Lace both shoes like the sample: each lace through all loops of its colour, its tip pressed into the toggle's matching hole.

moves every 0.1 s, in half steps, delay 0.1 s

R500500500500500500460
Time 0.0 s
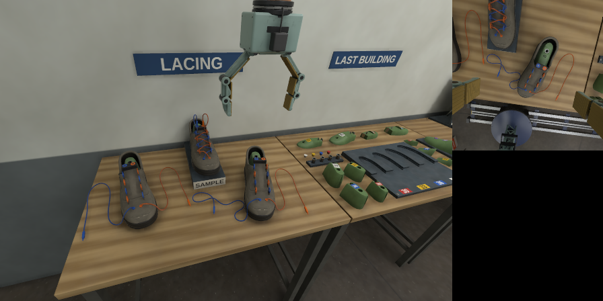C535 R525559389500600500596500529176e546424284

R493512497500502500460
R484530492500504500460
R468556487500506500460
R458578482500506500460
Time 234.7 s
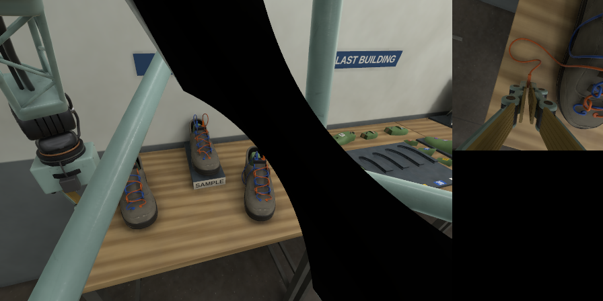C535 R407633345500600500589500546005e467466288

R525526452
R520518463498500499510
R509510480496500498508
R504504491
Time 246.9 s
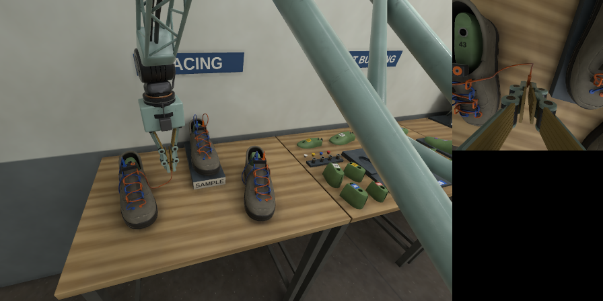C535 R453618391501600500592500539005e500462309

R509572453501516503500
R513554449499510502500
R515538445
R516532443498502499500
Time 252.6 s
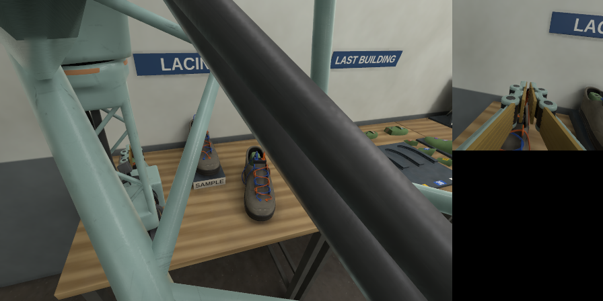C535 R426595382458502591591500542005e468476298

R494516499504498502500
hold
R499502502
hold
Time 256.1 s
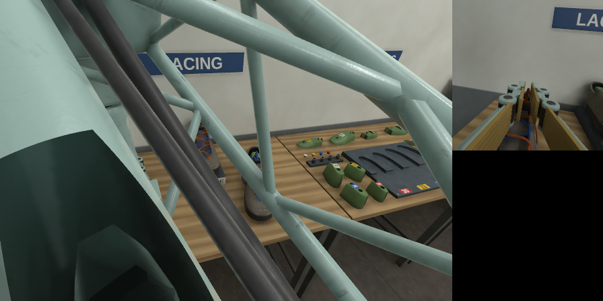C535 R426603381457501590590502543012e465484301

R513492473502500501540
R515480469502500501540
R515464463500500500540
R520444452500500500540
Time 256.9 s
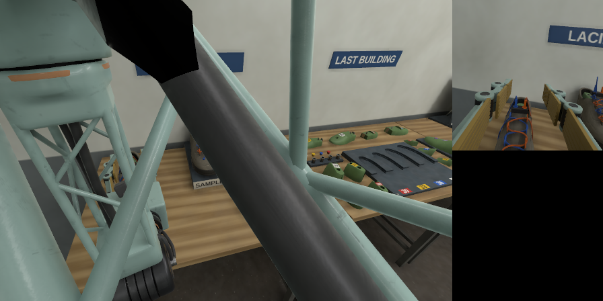C535 R434588363457501590590503543074e467469290

R515462467
R506482483
R502492496
hold
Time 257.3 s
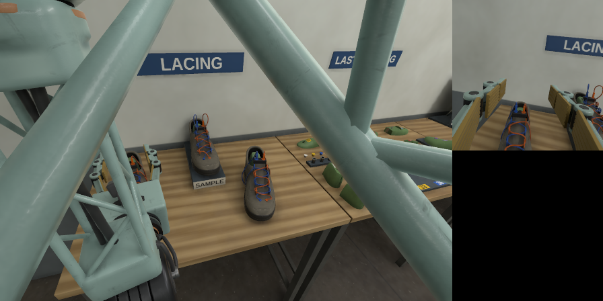C535 R438579356457502590590502543090e469460284

hold
hold
hold
hold
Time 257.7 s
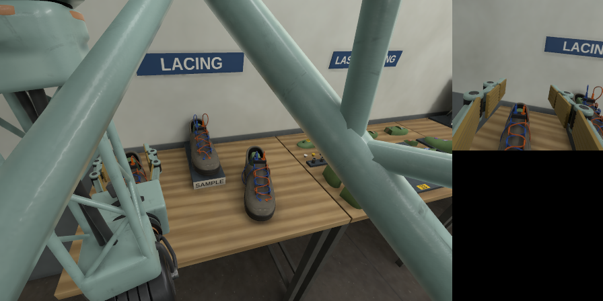C535 R438579356457501590590502543090e469461284

hold
hold
hold
hold
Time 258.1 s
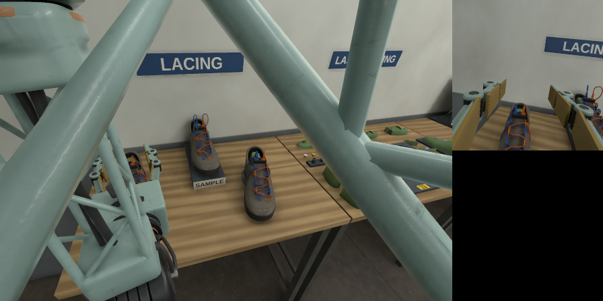C535 R438579356457501590590502543090e469461284

hold
hold
hold
hold
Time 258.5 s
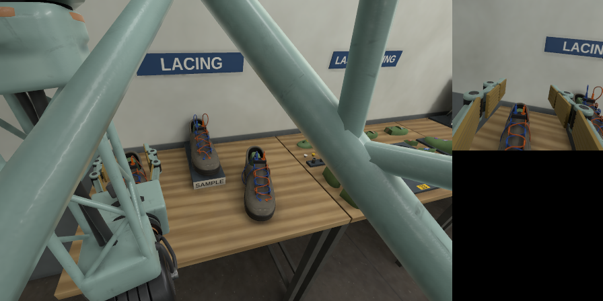C535 R438579356457501590590502543090e469461284

done
